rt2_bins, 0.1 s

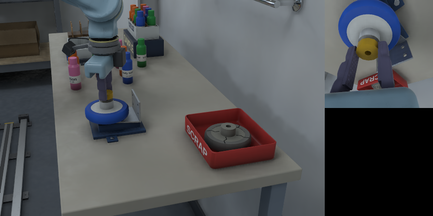R 486 -2 95, 0 0 -100, 42 91 0, 30. Camera 387 -814 435, 24 87 -43, 96 -27 0

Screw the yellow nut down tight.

0 130 127 128 128 129 88 255
